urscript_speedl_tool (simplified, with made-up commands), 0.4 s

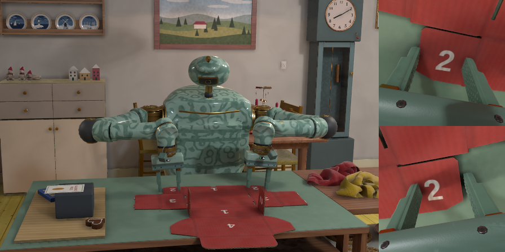R -68 530 1675, 7 100 -1, -99 7 -11, 56. L 252 528 1706, -9 100 -1, -99 -9 -9, 56. Base. Camera 545, 0 18 98, 100 -1 0

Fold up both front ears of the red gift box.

right: speedl(in_tool([0.002, -0.001, -0.003, 0.00, 0.00, 0.00]), a=5)
right: rq_move(125)
left: speedl(in_tool([-0.001, -0.014, -0.009, 0.00, 0.00, 0.00]), a=5)
left: rq_move(125)
set_base([0.000, 0.000, 0.000])
